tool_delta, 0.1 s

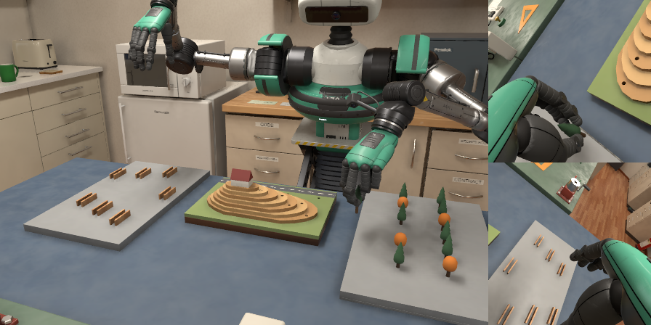R -215 129 1084, -1 100 0, -36 0 -93, 96, tips 15 -12 123, 21 106 124, 4 106 125, -13 107 122, -28 104 102. L 220 362 766, 0 100 1, 76 -1 65, 9, tips 15 -34 124, 24 -57 125, 6 -59 125, -10 -41 59, -21 -40 54. Base. Camera 453, -1 35 94, 100 2 0

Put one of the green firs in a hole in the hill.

R500500500 L543476494500500481491t501489496i499506498m500507497r500499498l500500499
